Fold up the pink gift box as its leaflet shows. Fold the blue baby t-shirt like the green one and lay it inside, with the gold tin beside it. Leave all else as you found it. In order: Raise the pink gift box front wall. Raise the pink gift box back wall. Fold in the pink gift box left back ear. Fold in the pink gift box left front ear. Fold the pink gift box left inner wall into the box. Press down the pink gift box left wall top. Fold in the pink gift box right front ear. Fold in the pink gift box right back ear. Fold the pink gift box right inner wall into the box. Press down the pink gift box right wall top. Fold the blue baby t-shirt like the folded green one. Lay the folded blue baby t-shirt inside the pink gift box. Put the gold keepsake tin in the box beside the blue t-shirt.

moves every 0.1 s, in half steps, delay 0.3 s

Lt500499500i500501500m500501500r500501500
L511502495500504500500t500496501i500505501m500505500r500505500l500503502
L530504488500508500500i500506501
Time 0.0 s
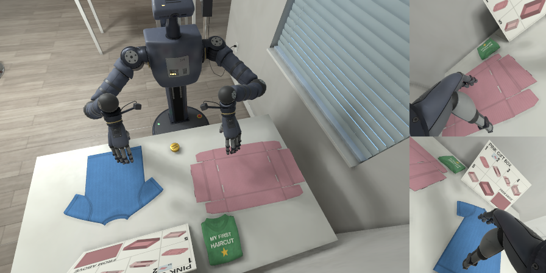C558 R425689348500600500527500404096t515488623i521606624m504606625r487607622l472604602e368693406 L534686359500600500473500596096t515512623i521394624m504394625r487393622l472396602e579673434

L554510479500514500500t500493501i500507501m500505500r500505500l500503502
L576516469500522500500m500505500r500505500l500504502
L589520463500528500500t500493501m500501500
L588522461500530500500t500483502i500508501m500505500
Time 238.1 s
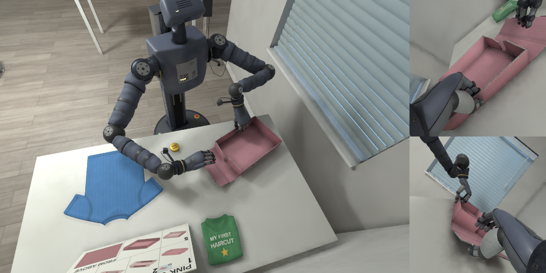C558 R513713349557577527570437533047t515515624i521578625m504578625r488579622l473581609e405689367 L557715397501600498454502589000t516459624i521447625m505449625r487451621l473451609e603681476

R508482503500498504500t499501500
R510484502
R510486502497498504500
R510486502
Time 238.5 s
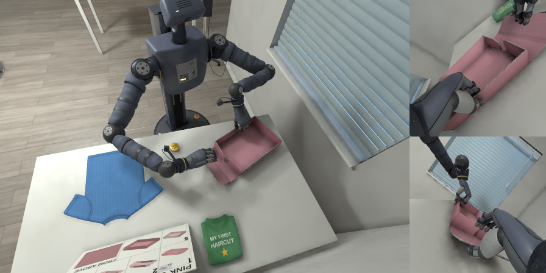C558 R514709349555579527571439534048t516515625i521578625m504578625r488579622l473581609e406687366 L557715397501600498454502589000t516460624i521447625m506449625r488451621l473451609e603681476

R508488503499500503500t499502499
R507492501
hold
Rt499503500
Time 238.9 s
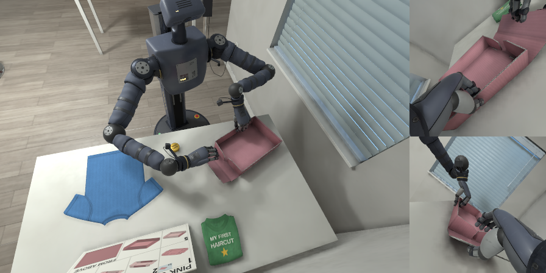C558 R516706350553581526572441536049t516514625i521578625m504578625r488579622l473581609e407685365 L557715397501600498454502589000t516460624i521447625m506449625r488451621l473451609e603681476

Rt499504500
hold
R502500499
R504496500t499504500
R507492501499498503500
R511488506497498504500t499504500
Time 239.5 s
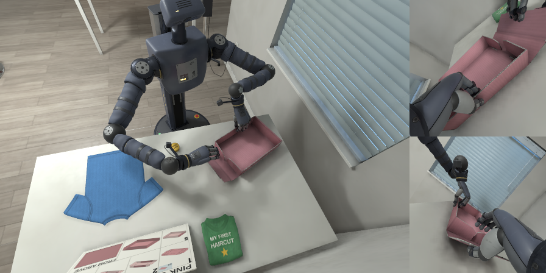C558 R517705351552581526573441536049t515514624i521578625m504578625r488579622l473581609e408684365 L557715397501600498454502589000t516460624i521447625m506449625r488451621l473451609e603681476

R514486507497498504500
R517484508497498504500t499504499 Lt500472486i499517492m499507496
R519484507498498505500
R519484509 L501514502
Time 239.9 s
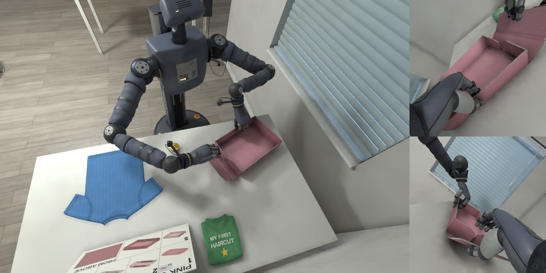C558 R518703351551582526573443537048t515515624i521578625m504578625r488579622l473581609e409683364 L557715397501600498454502589000t516460624i521447625m506449625r488451621l473451609e603681476

R519486509498498505500t499504500e514482491
R518484511
R520486510497498504500t499503500
R520488510497498504500 L501514502
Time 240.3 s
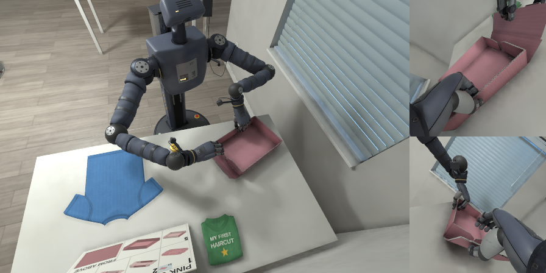C558 R521699353548584525575446539047t515516624i521578625m504578625r488579622l473581609e411681363 L557715397501600498454502589000t515459624i517447624m504448625r488451621l473451609e603681476

R519490509498498505500
R517492508t499502500
R512496503
R507498501498500501500
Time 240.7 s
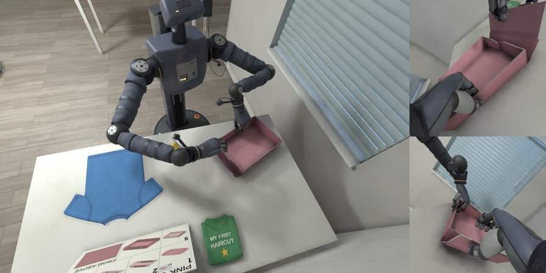C558 R525696355545586524576449541047t515516624i521578625m504578625r488579622l473581609e415678361 L557715397501600498454503589000t515459624i517447624m504448625r488451621l473451609e603681476

Rt499502500
hold
hold
R508498503
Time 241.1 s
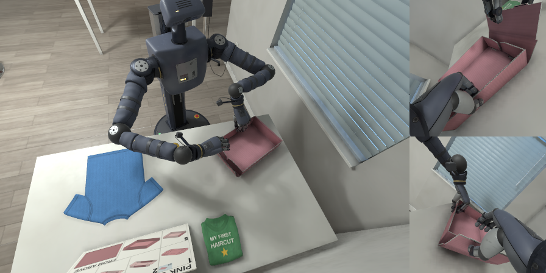C558 R527695356544587524576450542047t515516624i521578625m504578625r488579622l473581609e417677360 L557715397501600498454503589000t515459624i517447624m504448625r488451621l473451609e603681476

R515494508499498503500
R526490514498498505500
R533490518496498506500
R538492520496496506500 Lt500473487i503518491r501504498
R539496522497496508500e540480492
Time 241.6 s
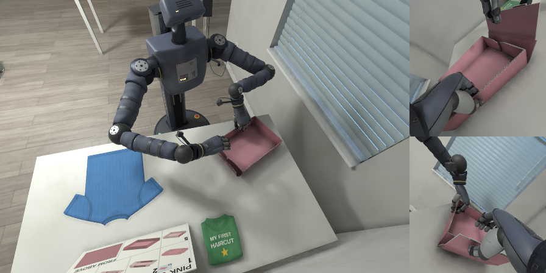C558 R528695357543587524576451542048t515515624i521578625m504578625r488579622l473581609e418677360 L557715397501600498454503589000t515459624i517447624m504448625r488451621l473451609e603681476

R539498522495498509500t500502500
R536502521496498506500
R533506518497496504500 L501516502
R531508514498496501500
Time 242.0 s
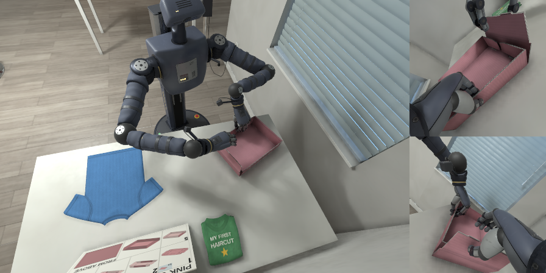C558 R534693361539589523577455545048t515515624i521578625m504578625r488579622l473581609e426674358 L557715397501600498454503589000t515459624i518447624m504448625r488451621l473451609e603681476

R527510511500496500500
R526514512
R521514508499498498500t497504499
R515510504499498498500
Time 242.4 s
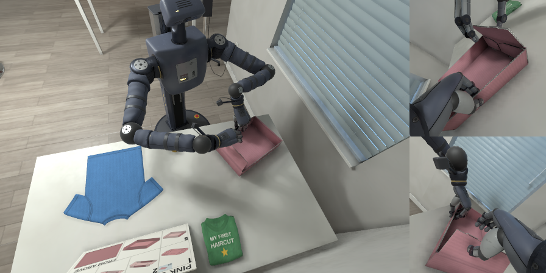C558 R541693365534592521578460548048t516515625i521578625m504578625r488579622l473581609e433672358 L557715397501600498454503589000t515459624i519447624m504448625r488451621l473451609e603681476

R509506500t497505499
Rt497506499
Rt497506500
R504504500t496506500
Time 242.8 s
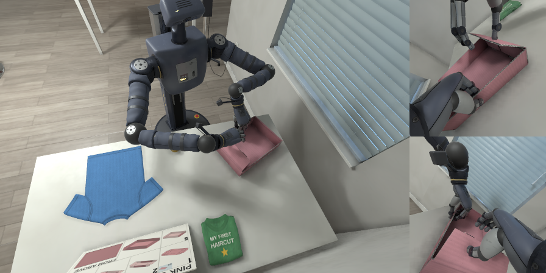C558 R545695367534592521577460549050t516513624i521578625m504578625r488579622l473581609e436673358 L557715397501600498454503589000t515459624i519447624m504448625r488451621l473451609e603681476

Rt497506500
R499502498t497507500
R492500493
R484496485t498506499
